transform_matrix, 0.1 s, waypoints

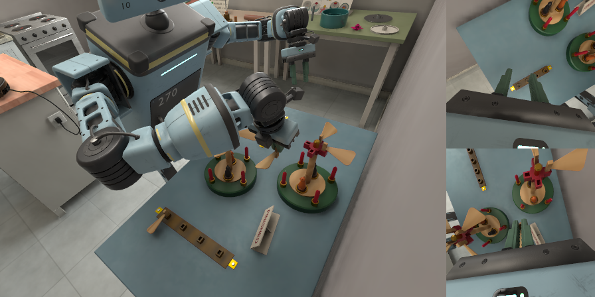R 558 -75 265, 3 38 -93, 100 -8 -1, 6. L 455 312 242, 32 -27 -91, -65 -76 0, 36. Base. Camera 740 -487 700, -48 53 -70, 80 59 -10
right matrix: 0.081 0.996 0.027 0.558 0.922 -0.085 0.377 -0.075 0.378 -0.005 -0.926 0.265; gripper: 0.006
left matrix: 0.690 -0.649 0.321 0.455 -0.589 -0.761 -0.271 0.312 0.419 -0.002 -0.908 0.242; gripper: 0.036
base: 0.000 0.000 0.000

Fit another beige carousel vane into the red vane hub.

right matrix: 0.070 0.997 0.032 0.589 0.920 -0.077 0.383 -0.034 0.385 0.003 -0.923 0.277; gripper: 0.000
left matrix: 0.682 -0.657 0.320 0.455 -0.596 -0.754 -0.277 0.312 0.424 -0.002 -0.906 0.242
base: -0.001 0.000 0.000
